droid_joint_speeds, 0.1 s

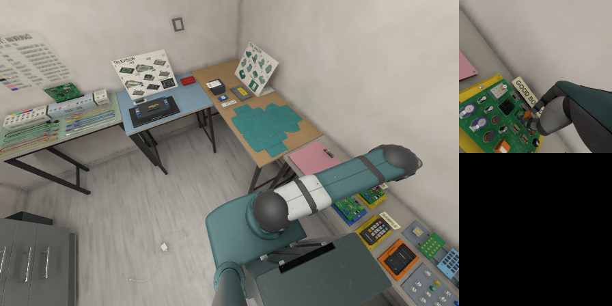R joints 91 68 69 5 -17, 58 -715 881, -17 -4 -98, 22 -98 0, 3, tips 15 34 125, 16 59 126, 6 46 63. Torso joints 745. Base. Camera 6 150 1684, 51 -18 -84, -32 -95 0

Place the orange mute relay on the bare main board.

[-0.01, 0.00, 0.00, 0.00, 0.00, 1.00, 0.000, 0.000, 0.000, 0.000, 0.000, 0.000, 0.000, 0.000, 0.000, 0.000, -0.008, 0.000, -0.07]
